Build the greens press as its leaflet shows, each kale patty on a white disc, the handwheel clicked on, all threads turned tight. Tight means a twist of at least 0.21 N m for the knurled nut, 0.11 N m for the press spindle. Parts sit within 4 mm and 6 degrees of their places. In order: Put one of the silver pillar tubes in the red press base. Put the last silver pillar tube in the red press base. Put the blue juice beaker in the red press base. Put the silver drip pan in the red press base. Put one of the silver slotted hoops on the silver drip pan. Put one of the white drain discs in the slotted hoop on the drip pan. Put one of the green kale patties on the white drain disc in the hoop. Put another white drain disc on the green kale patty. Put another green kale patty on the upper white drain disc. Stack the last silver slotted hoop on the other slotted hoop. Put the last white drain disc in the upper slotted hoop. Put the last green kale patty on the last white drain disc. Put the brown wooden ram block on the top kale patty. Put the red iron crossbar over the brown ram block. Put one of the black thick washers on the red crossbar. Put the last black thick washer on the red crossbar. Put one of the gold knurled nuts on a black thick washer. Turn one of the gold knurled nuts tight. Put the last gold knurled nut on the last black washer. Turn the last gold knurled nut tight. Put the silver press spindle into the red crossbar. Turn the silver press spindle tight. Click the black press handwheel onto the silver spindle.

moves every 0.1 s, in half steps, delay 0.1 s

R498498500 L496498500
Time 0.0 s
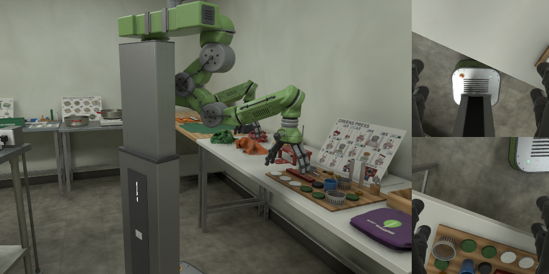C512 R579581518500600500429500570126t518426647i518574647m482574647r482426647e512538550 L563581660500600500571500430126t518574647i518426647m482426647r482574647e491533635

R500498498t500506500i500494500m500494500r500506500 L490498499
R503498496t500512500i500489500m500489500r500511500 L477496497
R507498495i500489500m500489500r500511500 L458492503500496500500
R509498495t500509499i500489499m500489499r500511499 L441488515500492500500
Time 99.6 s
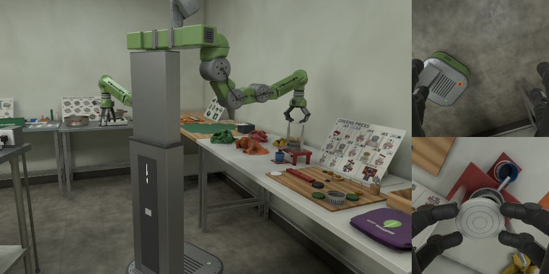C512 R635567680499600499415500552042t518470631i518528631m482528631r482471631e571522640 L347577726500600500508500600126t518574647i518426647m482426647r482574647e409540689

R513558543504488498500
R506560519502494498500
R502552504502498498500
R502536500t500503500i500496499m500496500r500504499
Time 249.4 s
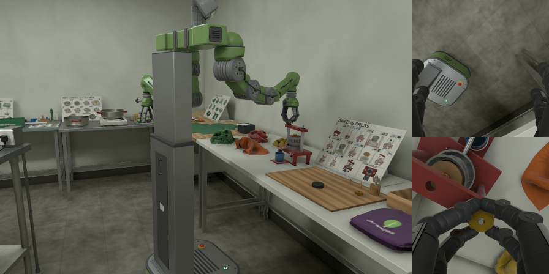C512 R632570705500600499426501568000t519495645i518506646m482512646r482490646e582527652 L405577759500600500537500593126t518574647i518426647m482426647r482574647e454541705

R500500500500544498500
R500500500500544500500
R502500500502544500500
R502500500502544500500
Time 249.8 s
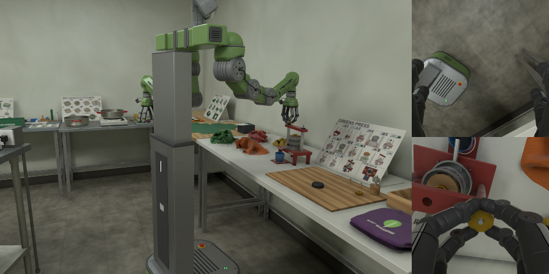C512 R632570705500600499451501587000t519495645i518505645m482512646r482490646e582528652 L405577759500600500537500593126t518574647i518426647m482426647r482574647e454541705

R502500500500544500500
R502502500500544500500
R502502500500544500500
R502500500500544500500
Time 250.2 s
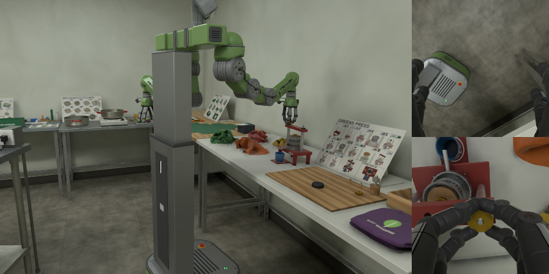C512 R632570705500600499480501598000t519494646i518505645m482512646r482490646e582528652 L405577759500600500537500593126t518574647i518426647m482426647r482574647e454541705

R502500498500546500500
R502500498502546500500t499511494i500484491m500484492r500518491
R502500496502546500500t499511494i500483491m500483492r500520490
R502498496500544500500t499512493i500483490m500483491r500520490
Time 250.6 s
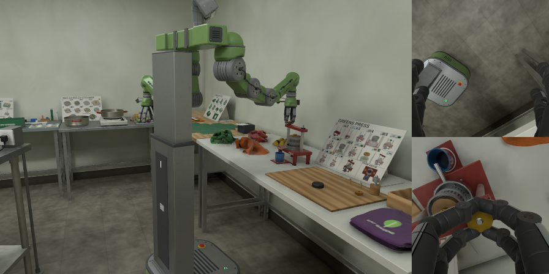C512 R632570706500600499511501599000t520496645i518503644m482508644r482493645e582528652 L405577759500600500537500593126t518574647i518426647m482426647r482574647e454540705

R500498498500542500500
R500498498500528500500
hold
hold
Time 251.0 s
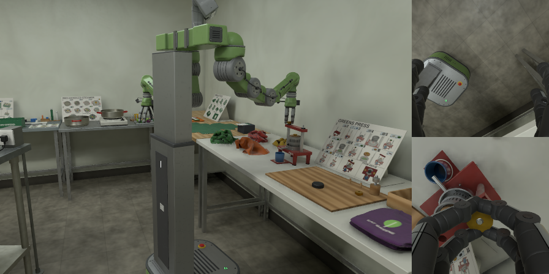C512 R633570706499600499534501594000t521495645i518501643m482508644r482496644e582529652 L405577759500600500537500593126t518574647i518426647m482426647r482574647e454540705

R500496498502502500500t498513494i500486492m500483492
Rt498506496i500494495m500490495r500508495
Rt499493500i500509501m500503500r500493500
R500494496t499483501i500520503m500513502r500483502
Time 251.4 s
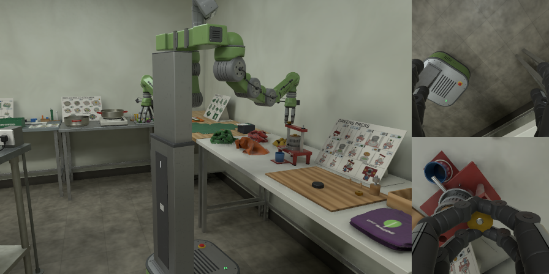C512 R633570706500600499534501594000t521495645i518501643m482509644r482496644e582529652 L405577759500600500537500593126t518574647i518426647m482426647r482574647e454540705

R500490496t499481502i500523504m500514502r500481503
R500484496t498484502i500523504m500515503r500480504
R498474496t498495501i500517502m500507501r500484502
R498466496t499500500i500504500m500502500r500496500
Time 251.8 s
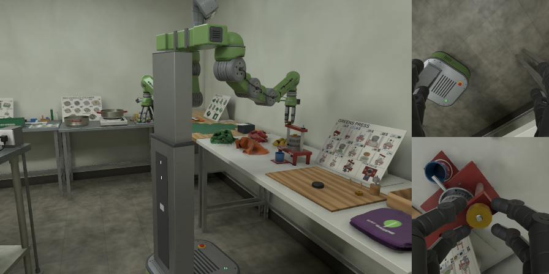C512 R633568706500600500534500594031t519476647i518523647m482523647r482477647e582528652 L405577759500600500537500593126t518574647i518426647m482426647r482574647e454540705

R498460496i500498500m500499500r500502500
R500464496
R500476496i500497500m500499500
hold
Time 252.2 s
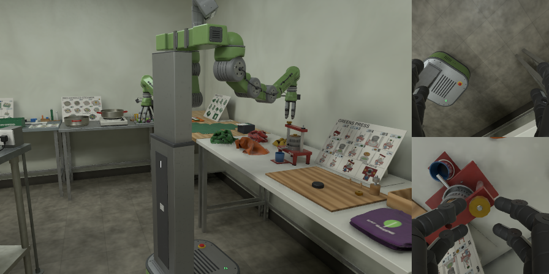C512 R633561706500600500535500594031t518477646i518524647m482523647r482476647e583524653 L405577759500600500537500593126t518574647i518426647m482426647r482574647e454540705

Rr500501500
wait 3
R498498496
hold
R498498496
hold
hold
B502498496
B507493484
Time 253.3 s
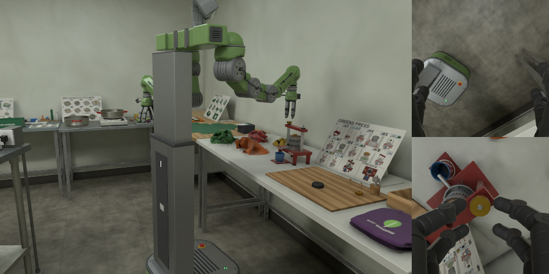C512 R633561706500600500535501594030t518477646i518523647m482523647r482477647e583524653 L405577759500600500537500593126t518574647i518426647m482426647r482574647e454540705

B514486466
B521478450
B526472438
B529469432
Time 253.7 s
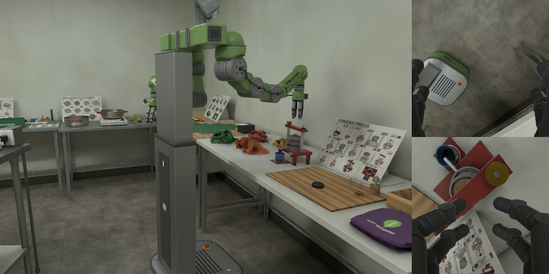C512 R644560692500600499542501591030t518477646i518523647m482523647r482477647e592524643 L422578764501600500544500590126t518574647i518426647m482426647r482574647e468540706

B528469431
B526471435
B522475445
B516483460
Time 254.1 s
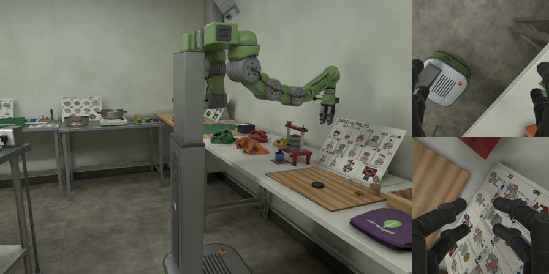C512 R673562654499600500559501581030t518477646i518523647m482523647r482477647e609524617 L469577768499600500561500579126t518574647i518426647m482426647r482574647e499540703

B509491478
hold
hold
hold
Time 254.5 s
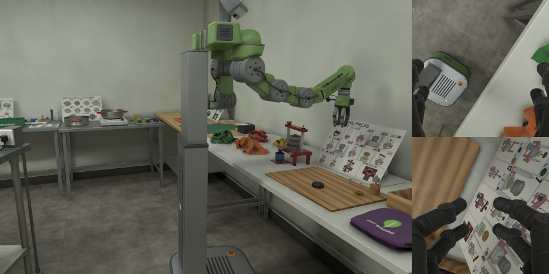C512 R680561637499600500565500576030t518477646i518523647m482523647r482477647e614524606 L485577767500600500567500574126t518574647i518426647m482426647r482574647e511540700

hold
hold
hold
hold
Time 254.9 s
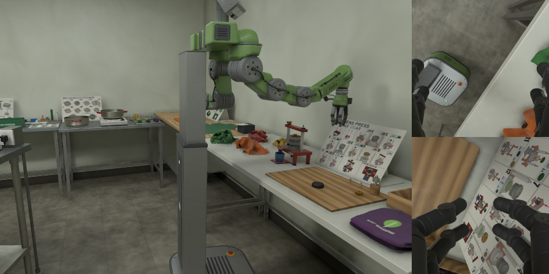C512 R679560639500600500565501576030t518477646i518523647m482523647r482477647e614524606 L484578768500600500567500574126t518574647i518426647m482426647r482574647e511540700

hold
hold
R495502489500494500500
R495510472500486500500
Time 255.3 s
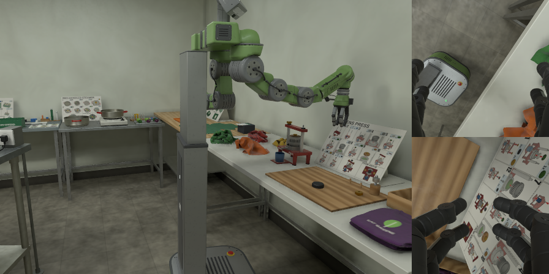C512 R679561638499600500565501576030t518477646i518523647m482523647r482477647e614524606 L485577768500600500567500574126t518574647i518426647m482426647r482574647e511540700

R494520450500474500500
R492528431500464500500
R487538411500454500500
R483546397500444500500
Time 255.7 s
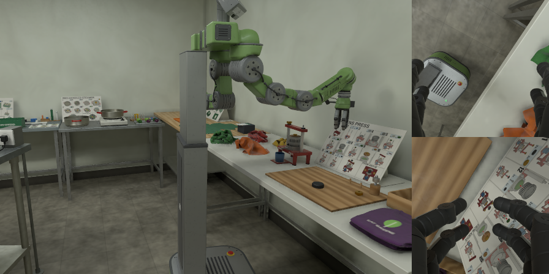C512 R678565630500600500551500586030t518477646i518523647m482523647r482477647e612529601 L485577768500600500567500574126t518574647i518426647m482426647r482574647e511540700

R482552387500438500500
R484552383500436500500
R483554381500436502500
R483556381500436502500
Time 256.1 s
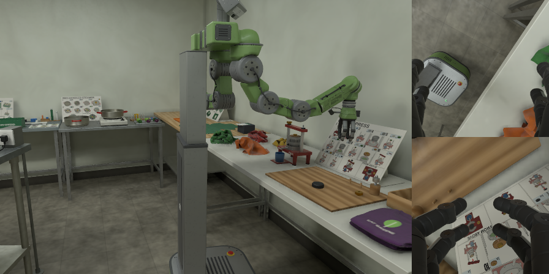C512 R676575608500600500512500599030t518477646i518523647m482523647r482477647e606539588 L484577768500600500567500574126t518574647i518426647m482426647r482574647e511540700

R483556381500436500500
R483556381500436500500
R485554381498438500500
R485554381498438498500
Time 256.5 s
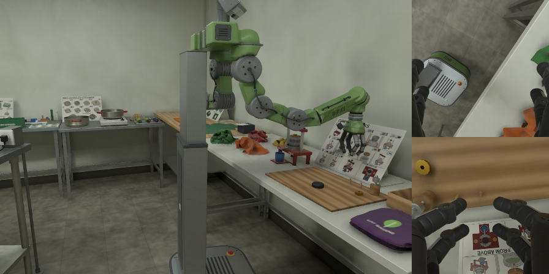C512 R673587584500600501467499594030t518477646i518523647m482523647r482477647e600547577 L485577768500600500567500574126t518574647i518426647m482426647r482574647e511540700

R484552385500440498500
R485554393500446500500
R488560417500458500500
R491568443498470498500
